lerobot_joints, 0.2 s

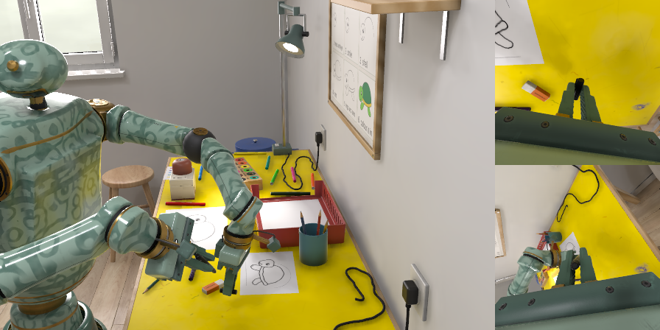R joints 78 59 -58 103 116 -66 65, 583 -203 257, 40 65 -65, 0 -71 -71, 9. L joints 93 3 -99 58 128 -96 84, 545 3 63, -19 -7 -98, 4 -100 6, 12. Torso joints 250. Base. Camera 939 -1010 769, -29 89 -35, 95 30 -4
{"right_j1.pos": 77.8, "right_j2.pos": 58.8, "right_j3.pos": -58.0, "right_j4.pos": 103.3, "right_j5.pos": 115.5, "right_j6.pos": -66.5, "right_j7.pos": 64.7, "right_grip.pos": 9, "left_j1.pos": 92.5, "left_j2.pos": 3.4, "left_j3.pos": -99.3, "left_j4.pos": 57.5, "left_j5.pos": 128.1, "left_j6.pos": -96.0, "left_j7.pos": 83.7, "left_grip.pos": 11, "t1.pos": 250.3, "forward.pos": 0.0, "left.pos": 0.0, "turn_left.pos": 0.0}

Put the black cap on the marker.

{"right_j1.pos": 75.8, "right_j2.pos": 57.2, "right_j3.pos": -59.1, "right_j4.pos": 104.4, "right_j5.pos": 110.8, "right_j6.pos": -63.3, "right_j7.pos": 66.0, "right_grip.pos": 0, "left_j1.pos": 93.3, "left_j2.pos": 7.2, "left_j3.pos": -96.5, "left_j4.pos": 61.5, "left_j5.pos": 129.0, "left_j6.pos": -87.4, "left_j7.pos": 95.8, "left_grip.pos": 0, "t1.pos": 250.3, "forward.pos": 0.0, "left.pos": 0.1, "turn_left.pos": 0.0}
